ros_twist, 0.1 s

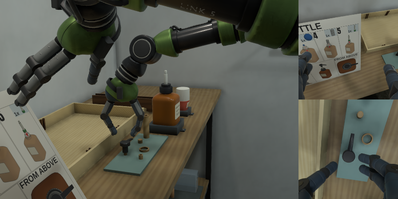R 614 -206 866, 0 0 -100, -98 -20 0, 38, tips 0 -28 145, 12 27 147, -12 27 147. L 594 144 1075, 62 -23 -75, -38 -93 -3, 126, tips 0 75 145, 12 -74 147, -12 -74 147. Base. Camera 314 616 1188, 25 -93 -26, -97 -26 -3

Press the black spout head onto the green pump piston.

right_twist: {linear: {x: 0.000, y: 0.000, z: 0.000}, angular: {x: 0.00, y: 0.00, z: 0.00}}
right_gripper: {position: 0.038}
right_thumb: {thumb_x: 0.000, thumb_y: 0.000, thumb_z: 0.000}
right_index: {index_x: 0.000, index_y: 0.000, index_z: 0.000}
right_middle: {middle_x: 0.000, middle_y: 0.000, middle_z: 0.000}
left_twist: {linear: {x: 0.000, y: 0.000, z: 0.000}, angular: {x: 0.00, y: 0.00, z: 0.00}}
left_gripper: {position: 0.126}
left_thumb: {thumb_x: 0.000, thumb_y: 0.000, thumb_z: 0.000}
left_index: {index_x: 0.000, index_y: 0.000, index_z: 0.000}
left_middle: {middle_x: 0.000, middle_y: 0.000, middle_z: 0.000}
cmd_vel: {linear: {x: 0.000, y: 0.000}, angular: {z: 0.00}}
